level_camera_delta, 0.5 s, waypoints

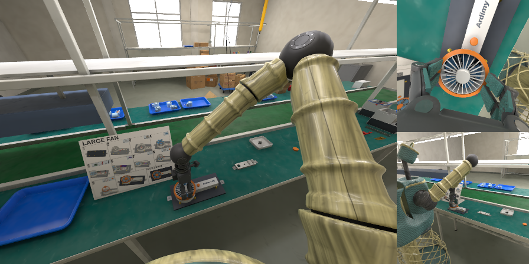R -68 601 372, 0 100 0, 31 0 -95, 91. Head -10 36. Camera 658, 0 58 81, 100 0 0

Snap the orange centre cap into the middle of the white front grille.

R514476506500500500465 E501500
